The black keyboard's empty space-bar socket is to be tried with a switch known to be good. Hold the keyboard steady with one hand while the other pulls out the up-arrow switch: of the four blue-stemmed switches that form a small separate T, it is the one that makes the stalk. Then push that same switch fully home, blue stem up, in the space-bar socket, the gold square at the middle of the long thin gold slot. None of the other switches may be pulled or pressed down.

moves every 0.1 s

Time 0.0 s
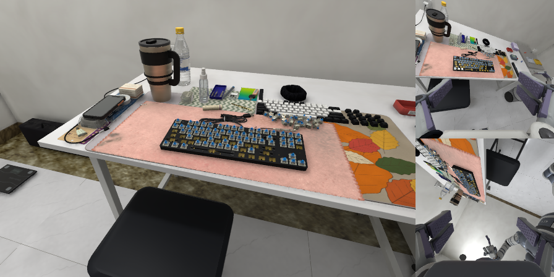C536 R589536286423544546473542414120e623533197 L466497303557555561582458461120e380505253

R500500500500500500460 L500500500500500500460
R497502504502499496460 L505505504501500501460
R493504511504497490460 L512512510502501502460e503499511
R486508521507494482500 L522523519503502504500e507496519
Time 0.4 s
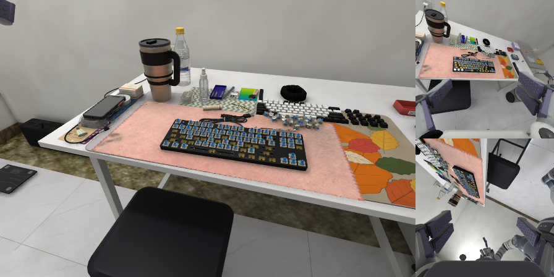C536 R588537289425549545479547414119e623533199 L469500305556555561583460460120e381504254

R481511530510492475500 L530532526505503506500e511492522
R477514536512489469460 L536539532506504507460e516486524
R475516539512486466460 L540543534507504508460e522480526
R473517543511483464460 L542546536507504508460e528480533
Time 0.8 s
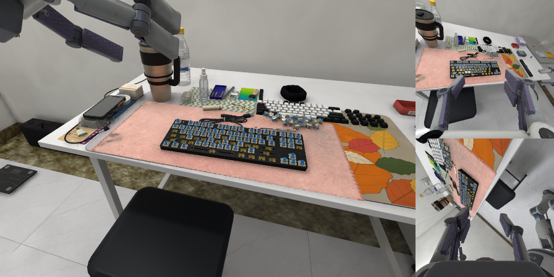C536 R579543302442569543514561422051e623531214 L483515317553557563585472454080e387499263

R471520545509481464460 L543549536507505508460e535481537
R470520546507480464471 L542549535506505508460e539486541
R469521546505479465500 L541549534506505507460e542496546
R469523548503477466500 L541551534506504507461e543509552
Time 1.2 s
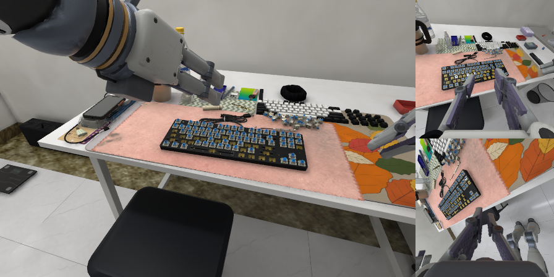C536 R568550320468587536560549437009e616525239 L499533331550558564584485448040e402492278

R468525550501476467500 L541552534506504506500e543522554
R468528550499477469500 L539554533506503506500e542535553
R468530548497479472500 L537554531505503505500e538545548
R471531543496481477500 L532553527504503504500e534550540
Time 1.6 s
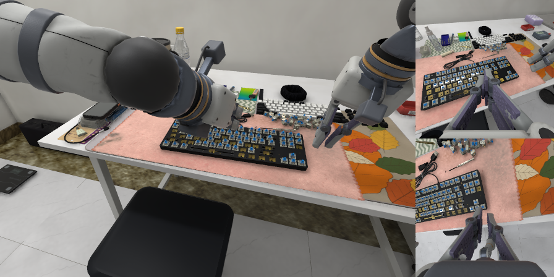C536 R556561338494596527590517459009e595520263 L514554343548558566583496444000e419503298

R477530536497485482500 L526547522503502503500e526545529
R484526525498489487500 L518538515503502502500
R489520517499493491500 L512527510
R494513509 L506517506502501501500
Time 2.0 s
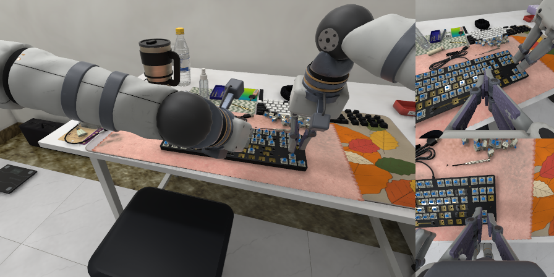C536 R550570348506597523596501472009e578522274 L520568348547558567582499442000e427517307

hold
R500502501
hold
hold
R501506502499500499500 L501508502
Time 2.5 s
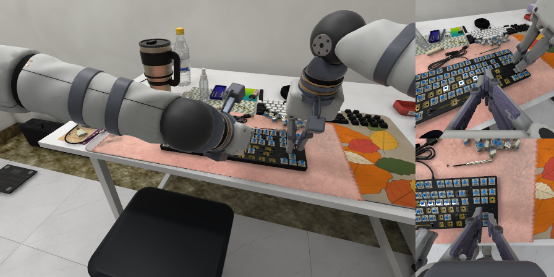C536 R549571348506597523596501472009e577523275 L521569349547557567582500442000e428518307

R502511503 L502516503500500499500e500517504
R502513503 L502519503e501521505
R502510501 L501515502e500516504
R501505500 L501508501500500500500e501508501
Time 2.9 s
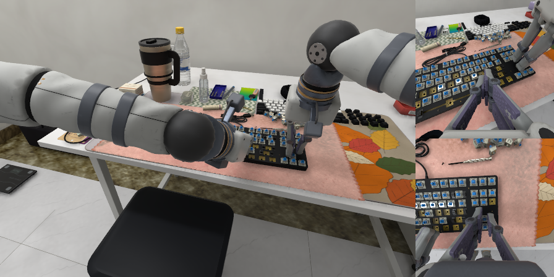C536 R550575349507597522596500472009e576524276 L521574350548557567582500442000e429523308

R500504500 L500507500e500506501
R500502501 L500503500
hold
hold
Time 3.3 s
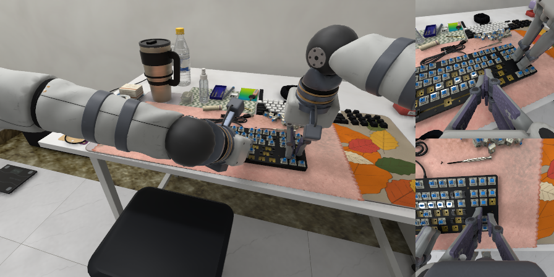C536 R550576349507597523596500472009e576525276 L521576350548557567582500442000e429525309

hold
hold
R500502501497500501500
R500502501494500502500
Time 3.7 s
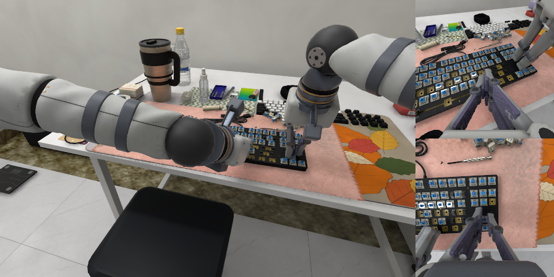C536 R550576349507597522596500472009e575525276 L521576350548557567582500442000e429525309

hold
hold
hold
hold
R500500499
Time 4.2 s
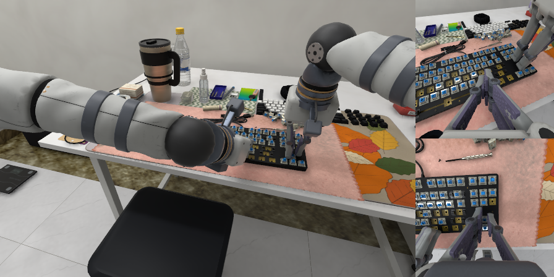C536 R550576349505598517596500472009e572525277 L521576350548557567582500442000e429525309

R500500499499500500491
hold
hold
hold
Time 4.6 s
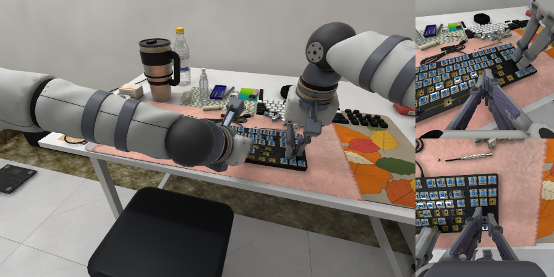C536 R550576349505598517596500471010e572525277 L521576350548557567582500442000e429525309

hold
hold
hold
hold
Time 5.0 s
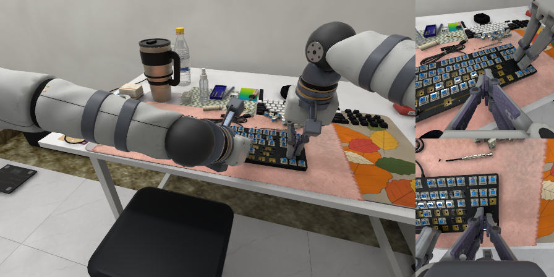C536 R550576349505598517596500471003e572525277 L521576350548557567582500442000e429525309

R500499499
R500498499
R500496499
R500493499
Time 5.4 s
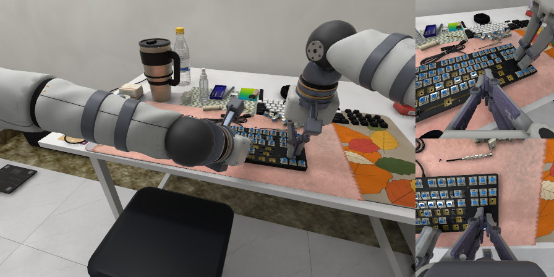C536 R550575349505598517596500472003e572525277 L521576350548557567582500442000e429525309

R500488499
R500485499
R500489500
R500495500
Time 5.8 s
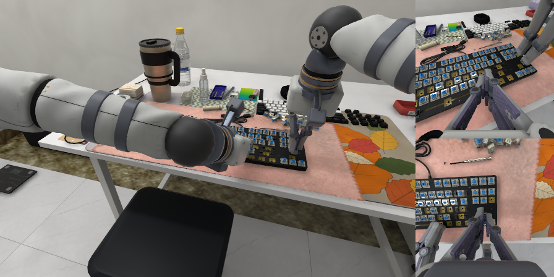C536 R550571349505598517596500472003e571523277 L521576350548557567582500442000e429525309

hold
hold
hold
R489500502502500500500 L493491497
R476500503503499501500 L484480493
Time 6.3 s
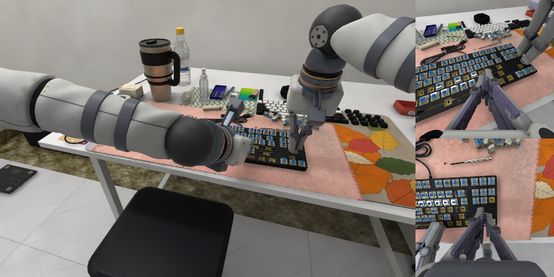C536 R549571349505598517596500471003e571522277 L521576349547557567582500442000e428525308

R458499505504499501500e480502505 L471471491
R447498505504500502500e471502507 L462472490500500500540
R441498507505500502500e464501507 L455476491500500500540
R439497507505500503500e460499505 L452479491500500500540
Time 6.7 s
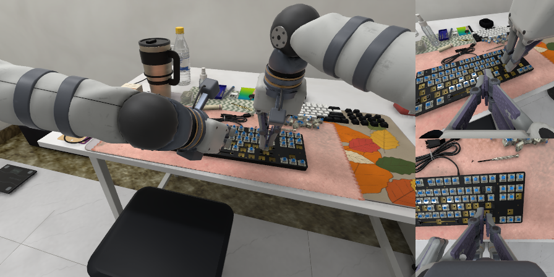C536 R531570351503597522596503472003e561522279 L508565346548557567582500442000e414519302

R439499507505499503500e456501503 L450482491500500500540
R441501507505500503500e452504501 L449484491499500500540
R450505507505500502500 L448487492499500500540
R463509505505500502500 L448487492499499501540
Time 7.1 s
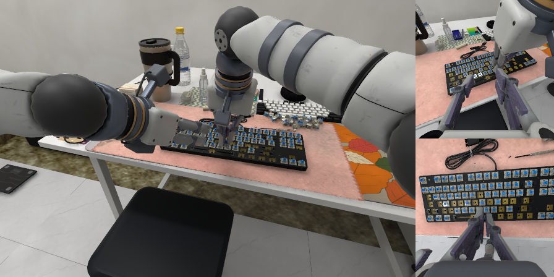C536 R509570354500596528596508472003e543524280 L489559343548557567581499442053e395521290

R479512504 L449489492500499501540
R491511502503499502500 L451490493500500501540
R497507501 L458493494500500500527
L468494496
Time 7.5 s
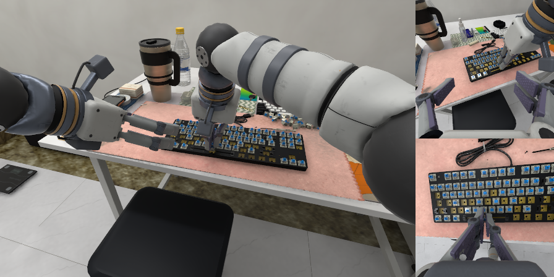C536 R503574355498595532596511474003e541526280 L470555340548557567581500442120e381528273

R500501500 L483497498
hold
hold
hold
